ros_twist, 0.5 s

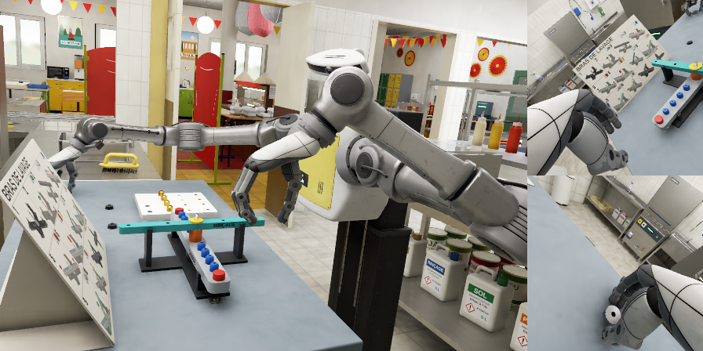R 826 -431 17, 0 0 -100, 94 35 0, 39, tips 14 23 135, 26 78 135, 6 78 135, -11 43 72. L 467 450 220, 0 0 -100, -97 26 0, 36, tips 14 -24 134, 25 -77 135, 7 -77 135, -11 -77 131. Base. Camera 742 1064 440, -38 -90 -23, -92 37 9

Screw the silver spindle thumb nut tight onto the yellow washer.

right_twist: {linear: {x: 0.000, y: 0.000, z: 0.000}, angular: {x: 0.00, y: 0.00, z: 0.00}}
right_gripper: {position: 0.009}
right_thumb: {thumb_x: 0.003, thumb_y: 0.020, thumb_z: 0.000}
right_index: {index_x: 0.000, index_y: -0.019, index_z: 0.000}
right_middle: {middle_x: 0.000, middle_y: -0.019, middle_z: 0.000}
right_ring: {ring_x: 0.000, ring_y: 0.000, ring_z: 0.000}
left_twist: {linear: {x: 0.000, y: 0.000, z: 0.000}, angular: {x: 0.00, y: 0.00, z: 0.00}}
left_gripper: {position: 0.037}
left_thumb: {thumb_x: 0.000, thumb_y: 0.000, thumb_z: 0.000}
left_index: {index_x: 0.000, index_y: 0.000, index_z: 0.000}
left_middle: {middle_x: 0.000, middle_y: 0.000, middle_z: 0.000}
left_ring: {ring_x: 0.000, ring_y: 0.000, ring_z: 0.000}
cmd_vel: {linear: {x: 0.000, y: 0.000}, angular: {z: 0.000}}
